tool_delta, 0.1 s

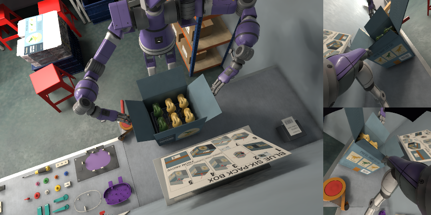R -338 994 280, 7 97 -24, 100 -7 1, 96, tips 15 -36 106, 21 130 107, 4 130 109, -13 131 104. L 286 996 488, 8 97 -23, 81 8 58, 96, tips 15 36 106, 21 -130 107, 4 -131 108, -12 -131 104. Base. Camera 2097, -7 94 34, 100 8 0

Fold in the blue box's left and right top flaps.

R509541482500500500500t500500500i500501500m500500500r500500499 L508458482500500500500t500500501i500500500m500500500r500500500 B500500500
